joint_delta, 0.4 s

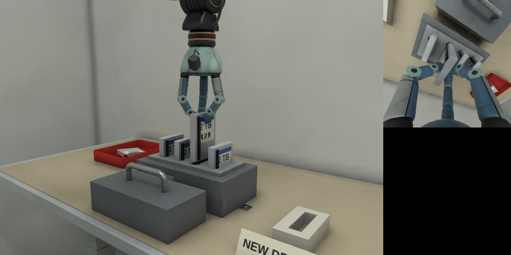R joints 2 32 62 1 75 -92, 588 -21 185, -1 0 -100, 0 100 0, 8, tips 0 -18 146, 6 6 143, -6 6 143. Torso joints 155. Camera 41 -465 290, 74 64 -18, 65 -76 0

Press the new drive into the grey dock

R500503509500488500509t500534476i492477488m507477488
